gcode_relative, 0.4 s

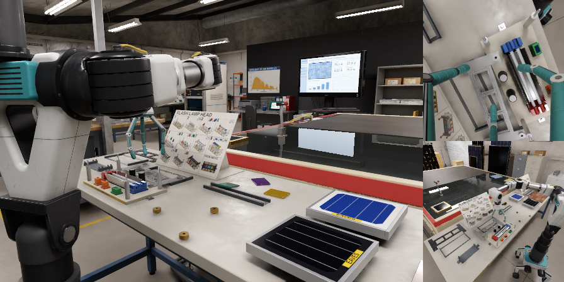R 543 65 128, -8 -12 -99, -17 98 -11, 110, tips 0 -62 200, 53 31 200, -53 31 200. Base. Camera -424 -527 374, 93 32 -18, 32 -95 -2

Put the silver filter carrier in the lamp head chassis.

G91 G1 X55.1 Y30.2 Z-16.2 A-3.4 B-3.8 C-27.3 S110.3
